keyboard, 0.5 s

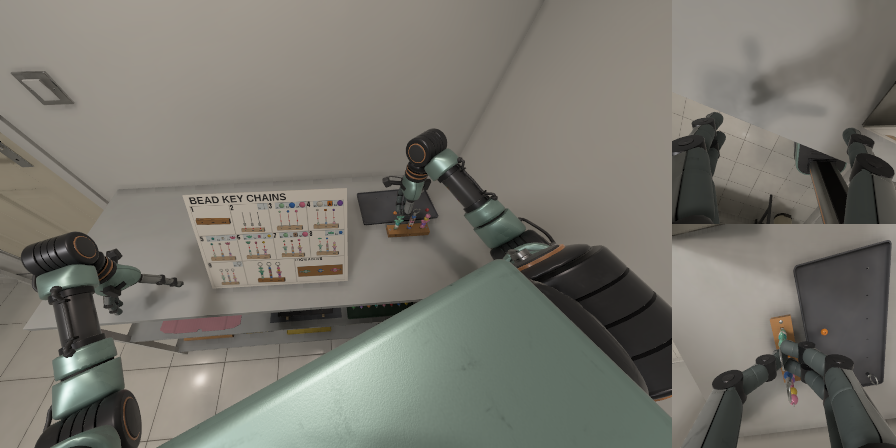R 214 560 455, 0 100 0, 6 0 100, 0, tips 0 -5 144, 12 4 145, -12 7 146. L -512 610 198, 0 100 0, 90 0 44, 126, tips 0 75 145, 12 -74 147, -12 -74 147. Base. Camera 1486, 0 81 58, 100 0 0

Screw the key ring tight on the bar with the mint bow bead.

R> z10 thumb 0 -9 1 index 0 9 2 middle 0 6 0
